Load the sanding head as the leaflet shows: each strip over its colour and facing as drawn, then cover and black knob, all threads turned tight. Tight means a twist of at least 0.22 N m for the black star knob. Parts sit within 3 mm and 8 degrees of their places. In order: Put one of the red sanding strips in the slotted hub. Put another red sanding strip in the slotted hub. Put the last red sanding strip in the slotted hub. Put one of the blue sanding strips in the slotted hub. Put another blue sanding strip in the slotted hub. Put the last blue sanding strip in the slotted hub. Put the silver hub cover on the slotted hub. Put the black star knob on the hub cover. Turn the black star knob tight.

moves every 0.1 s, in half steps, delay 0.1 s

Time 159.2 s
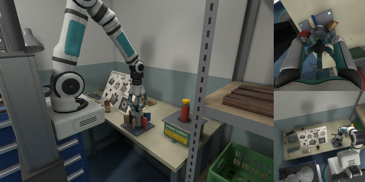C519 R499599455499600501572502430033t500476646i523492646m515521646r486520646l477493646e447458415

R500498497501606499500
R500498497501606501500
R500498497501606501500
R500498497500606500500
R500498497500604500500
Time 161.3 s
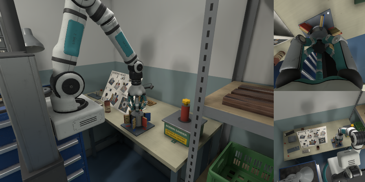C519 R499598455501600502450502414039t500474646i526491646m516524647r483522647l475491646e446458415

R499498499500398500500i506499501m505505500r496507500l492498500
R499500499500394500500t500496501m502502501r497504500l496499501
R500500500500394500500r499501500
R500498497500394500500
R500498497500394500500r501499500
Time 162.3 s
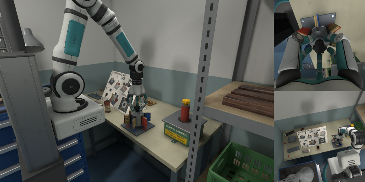C519 R499598455499600500599502483052t500466647i532490647m520528647r480527646l468490647e447458415

R500498497500390500500
R500498497500390500500
R500498497500390500500
R497500497500390500500
R497500497500390500500
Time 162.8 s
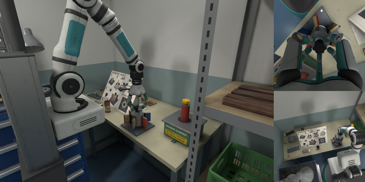C519 R499598455499600499566502575052t500466647i532490647m520528647r480527646l468490647e447458416

R500498497499390499500
R501498499499390499500
R500498497500390500500
R500498497500392500500
R501498496500394500500
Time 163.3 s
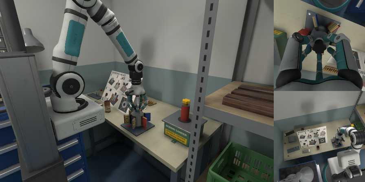C519 R499598455501600498471502596052t500466647i532490647m520528647r480527646l468490647e446458415

R501498499500396500500
R501498499500396500500
R500498497500394500500
R500500497500394500500
R500500497500396500500
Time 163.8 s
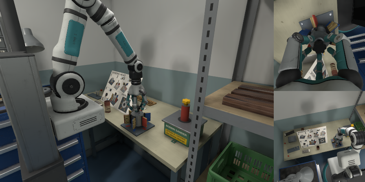C519 R499598455502600499405502530052t500466647i532490647m520528647r480527646l468490647e446458415

R500498497500402500500t500503500i498500500m498497500r501499500l503501500
R500498497501428499500t500506500i494502500m496495500r503496500l506502500
R499498499501458499500t500509500i491503500m494492500r505493501l509503500
R499498499500480500500t500510500i490503500m494491500r506491501l510503500
Rt500508500i490503500m496495500r507491500l501500500
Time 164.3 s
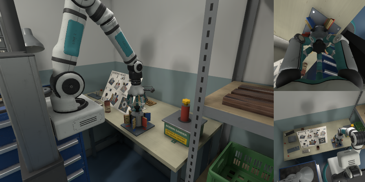C519 R499598455502600501406503466039t500473647i526492647m516522647r483523647l473491648e446458415

R500500497t500500499i497501500m499498499r501499499
Rt500510495i488504494m492488493r508488493l515506493
Rt500518490i478507486m485479486r515479485l527510485
Rt500520489i476508484m484478484r517476483l529511483
Rt500516492i480506488m487482488r513480487l524509487
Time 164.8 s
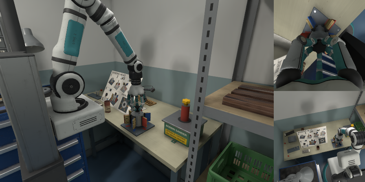C519 R499598455502600500407502465033t500476646i522493647m514519647r485521647l475491647e446458415

hold
hold
R500500497
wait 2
R499500499500514500500m486482488r512479487l523510487
R499500499500532500500
R500500497500560500500t500517491i478508486m484480486r513477485l525511485
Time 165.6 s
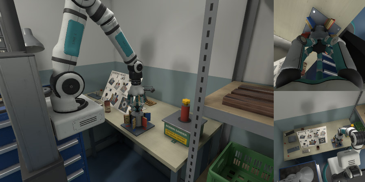C519 R499599455502600500403502475033t500476646i522493647m514519647r486521647l475491647e446458415

R498500496500588500500t500520489i474509483m482477482r516473482l529512482
R497500497500602500500t500521488i473509482m481476481r516472481l531512481
R499500499500606500500
R499500499500606500500
R500500497500606500500
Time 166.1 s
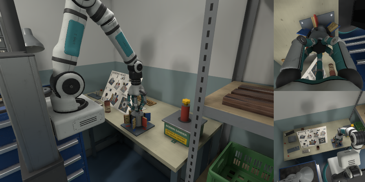C519 R499599455502600499420502560032t500476646i521493646m514519646r486521647l475491647e446458415

R500500497500606500500
R500500497500606500500
R500500497500606500500
R500500497500608500500
R500500497501610501500
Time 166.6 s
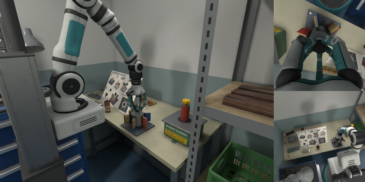C519 R499599455500600498505502600032t500477646i521493646m514519647r486521647l475491647e447458416

R500500497501610501500
R500500497500610500500r515471481l530513481
R500500497500610500500
R500500497501612501500
R500500497501612501500
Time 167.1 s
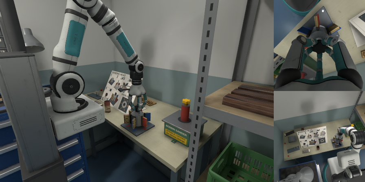C519 R499599455499600499588502548032t500477646i521493646m514519647r486521647l475491647e447458416

R500500497500610500500
R498500496500610500500
R498500496501610501500
R498500496501608501500
R498500496500608500500
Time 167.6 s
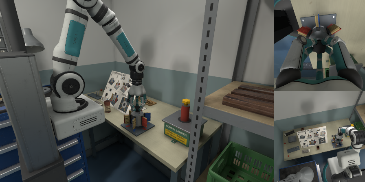C519 R499599455498600501587502451032t500477646i521493646m514519647r486521647l475491647e447458415

R498500496500606500500m481477481r514471480
R498500496500606500500
R498500496501606499500
R498500496501606499500
R498500496501606501500
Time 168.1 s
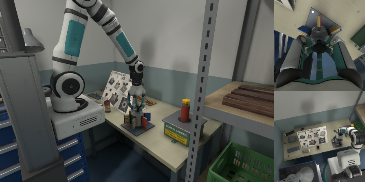C519 R499599455500600502508502400032t500476646i521493646m514519646r486521647l475491647e447458415

R498500496501604501500
R497500497500598500500
R497500497499572499500
R497500497500544500500
R499498499501520499500i474510483m481478482r514470480l529514481
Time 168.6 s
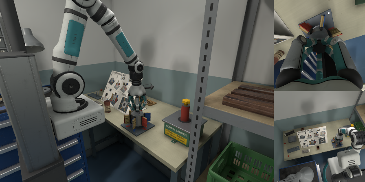C519 R499599455501600502439502421032t500476646i521493646m514519646r486521647l475491647e446458415

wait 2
Rt500515493i481507489m486483489r512479488l522511488
Rt500504498i494502497m496495497r503493497l507503497
Rt500499500i501500500m501500500r499500500l499500500
R499500499500496500500
R499500499500486500500m500500499r500500499
R499500499500470500500t500500499i500500499m500500499r500500499l500500499
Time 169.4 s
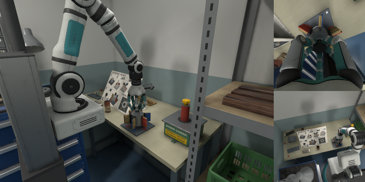C519 R499599455501600502438502422037t500474647i524493647m515520647r484522647l474490647e446458415

R499500499500440500500t500497499i502499499m501502499r498502499l497500499
R499500499500412500500t500493500i508497500m504507500r495505500l493499500
R500498497500398500500t500491500i510496500m506508500r495505500l492499500
R500498497500394500500m504505500r497503500l496500500
R500498497500394500500t500498500i503499500l499500500
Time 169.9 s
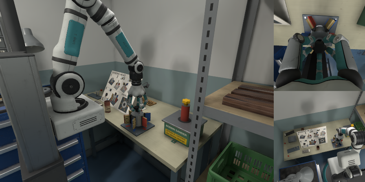C519 R499599455500600502503502400051t500466646i532490646m519527646r480527647l467489647e447458415

R500498500500394500500t500501500
R500498500500396500500i499500500l501500500
R499500499500396500500
R500500497500394500500
R500498497500392500500
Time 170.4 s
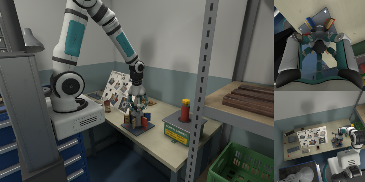C519 R499599455499600501584502446052t500466646i533489646m520528646r480527646l467489647e447458416

R500498497501390501500
R499498499500390500500
R498500496500390500500
R498500496500388500500
R498500496500388500500
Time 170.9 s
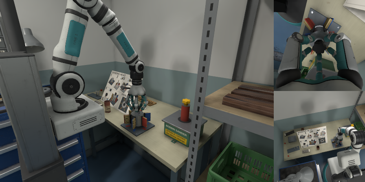C519 R498599455498600499590502543052t500466646i533489646m520528646r480527646l467489647e447458416

R499498499500390500500
R500498497500390500500
R500498497500390500500
R500498497500390500500
R501498499500392500500
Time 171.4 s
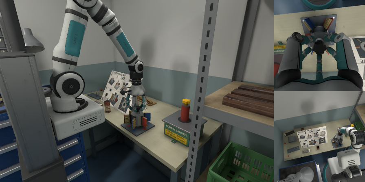C519 R498599455500600498511502599052t500466646i533489646m520528646r480527646l467489647e447458416

R501500499500394500500
R500500497500394500500
R500498497500394500500
R500498497501394499500
R500498497501396499500
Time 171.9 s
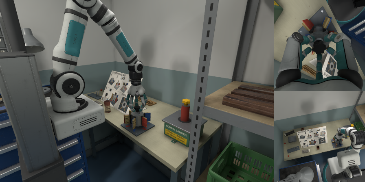C519 R499599455501600498423502564052t500466646i533489646m520528646r480527646l467489647e446458416

R500498497500396500500
R501498499500396500500
R501498499500402500500t500501500i499501500m499499500r501499500l502501500
R500498497500428500500t500505500i496502500m497496500r503496500l506502500
R500498497500456500500t500508500i492503500m495494500r505493500l509503500
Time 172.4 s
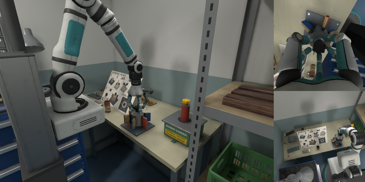C519 R499599455502600500403502478051t500467646i532490646m520527646r480527646l468490647e446458415

R500500497501480499500t500510500i490503500m494492500r507491500l510503500
Rt500511500i489503500m493491500r507491500l511504500
R499498499500500500500t500501499i499500499m500499499r501499499l503501498
R497500497t500508495i489503494m494491494r507489493l514504492
Rt500516490i478507486m487482486r514481485l524507484
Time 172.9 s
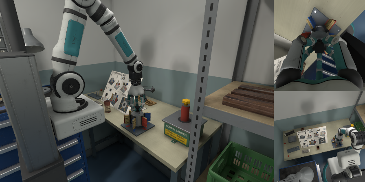C519 R499599455502600501407502464037t500473647i526492647m516521647r485521647l476492648e446458415

Rt500515492i480506489m489485490r512484489l521507488
R500498497500504500500t500517491i477506487m487483488r513481487l524508486
R498496496500514500500t500518490i474507485m485481486r514479485l526508484
R498496496500532500500t500519489i473507484m485479485r515478484l527508483
R498496496500564500500t500517490i476506486m487482487r514481486l524508485
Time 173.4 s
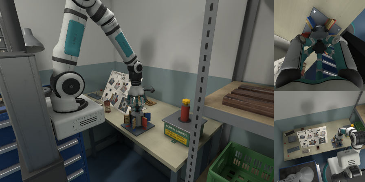C519 R499599455502600500404502471033t500475646i525493646m514520645r486519646l477492646e446458415

R498496496501592501500t500519490i473507484m485480486r515479485l527509483
R498496496501604501500
R498496496500606500500i473506484
R498496496500608500500r515479484l527508483
R498496496500608500500
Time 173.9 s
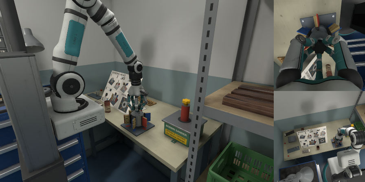C519 R499599455502600499415502553033t500475646i524493646m514520645r486519646l477492646e446458416

R498496496501608501500
R498496496501606501500
R498496496500608500500
R497496497500610500500
R497496497501606501500
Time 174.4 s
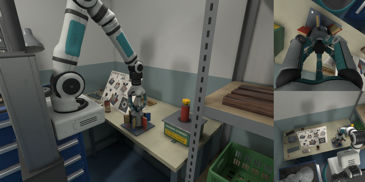C519 R499599455501600498497502600033t500475646i524493646m514520645r486519646l477493646e447458416

R497496497501592501500
R497496497500574500500
R497496497500560500500
R497496497501552501500i473504484m486479486r515478484
R497496497501548501500
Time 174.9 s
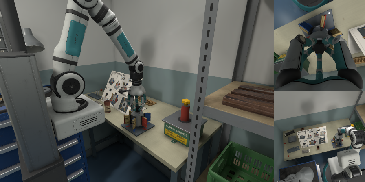C519 R499599455499600498563502578033t500475645i524493646m514520645r486519646l477493646e448458416

R497496497500548500500
R497496497500548500500
R497496497500548500500
R497496497500550500500
R499496499500550500500
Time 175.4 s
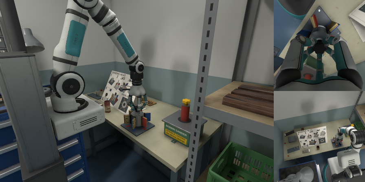C519 R499599455499600499590502544033t500475645i524493646m515520645r487520646l477493646e448458416

R499496499501548501500r513477484l527506483
R499496499501548501500
R499496499500550500500l528504483
R497496500500550500500i473507484m483481486r511476485
R497496500500550500500
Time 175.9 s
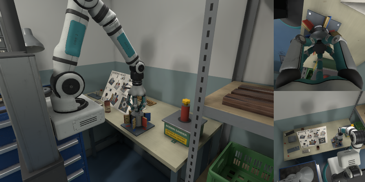C519 R499599455498600500600502502034t500474646i524491646m517518645r489521645l477495646e448458416

R499496499500550500500t500520489i474509484m481483486r509475485l528500483
R499496499500550500500i476512484m480485486r508474485l530497483
R497496497501550499500i478515485m478487487r506473485l531494483
R497496497501550499500i478516485m478488487r505472485l532492483
R499496499500550500500i479517485m477489487r504472485l532491483
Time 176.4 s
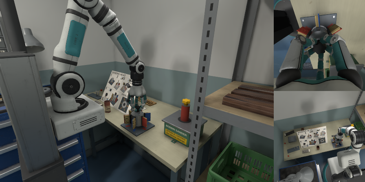C519 R499600455499600501592502460032t500476645i521487645m518515645r491522645l476498646e448458416

R499496499500552500500i479519484r503471484l532490482
R499496499501548501500m476490487l533488482
R499498499500488500500i480520484m475491487r502470484l533487481
Rt501519489i480520485m475492487r501470484l533486481
hold
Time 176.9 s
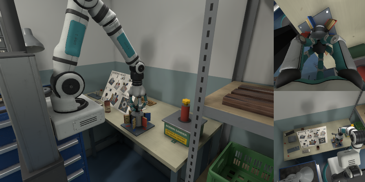C519 R499600455498600500585502447032t500475645i522493644m514517644r488520645l475495646e448458416

Ri481511487m482489488r505472484
Ri481510488m484489490r505473485l535491481
Rt500513494i487506493m490492494r506482491l525495489
R496498496t500503499i497502499m497498499r501495499l506499499
R496496496t500499500i500501500m500501500r499500500l500499500
Ri500500499l500499500
R496496496t500500499i500500499m499500499r499500499l500498499
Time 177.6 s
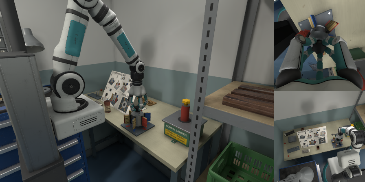C519 R499599455499600500585501447035t500473646i524495645m513520645r487522646l473495647e448458416

R497494497t500499499i500500499m499500499l499498499
R498490496t500496500i502499499m500502499r497501499l497498499
R500484497t500492501i508496501m505507500r493506500l492496500
R500476497i510494502m507509501r492507501l494496501
R501468501501500499500m506507502r495505501
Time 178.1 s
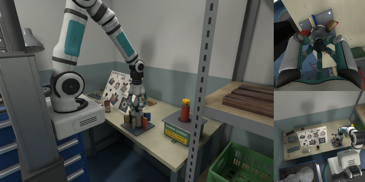C519 R499597455498600500584502446047t500467646i529493645m516525645r482525646l468492646e445457414

R507466504504500496500i503498501m503503501
R519468512508500491500
R531466519510500485500l500499500
R546456530516500479500
R555442538520500472500
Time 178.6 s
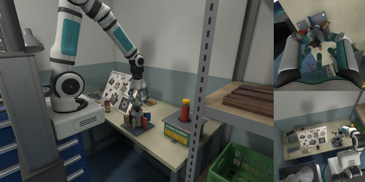C519 R504588459507600507584498446056t500464647i534489646m521529646r479528646l466489647e440456410

R559430539522500469500i500499500
R559422539523500467500
R558416538525500466500
R553410536523500465500
R550404534523500465500
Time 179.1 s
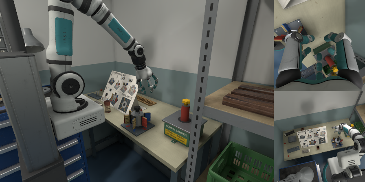C519 R521568470535590526582484444056t500464647i534489646m521529646r479528646l466489647e430454403

R546400530523498467500
R541398526523498467500
R535400520522500469500
R528410517520500472500
R521424513517500478500
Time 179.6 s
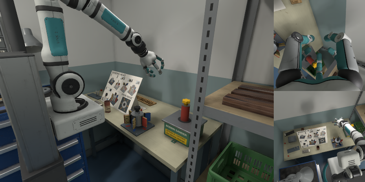C519 R532541478558569543576473441056t500464647i534489646m521529646r479528646l466489647e421454396

R513444509512500484500
R509462502506500490500
R504478501505500494500
hold
R501498499
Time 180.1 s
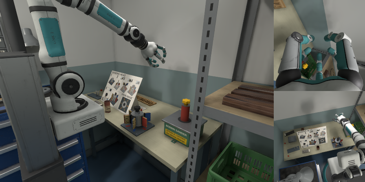C519 R535530481566558548572469438056t500464647i534489646m521529646r479528646l466489647e419454394

hold
hold
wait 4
R503500497
hold
hold
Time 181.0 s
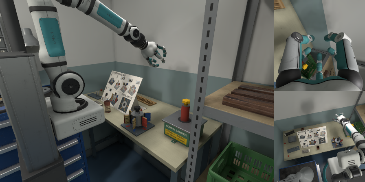C519 R535530481566558548572469438056t500464647i534489646m521529646r479528646l466489647e419454394

hold
hold
hold
hold
hold
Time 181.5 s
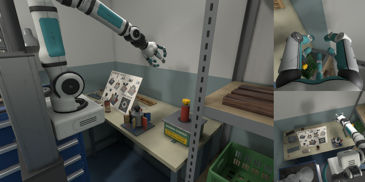C519 R535530481566558548572469438056t500464647i534489646m521529646r479528646l466489647e419454394

hold
hold
hold
hold
hold
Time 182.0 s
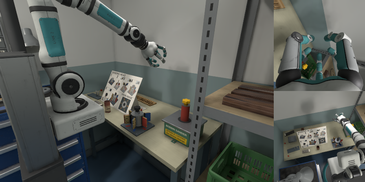C519 R535530481566558548572469438056t500464647i534489646m521529646r479528646l466489647e419454394

done
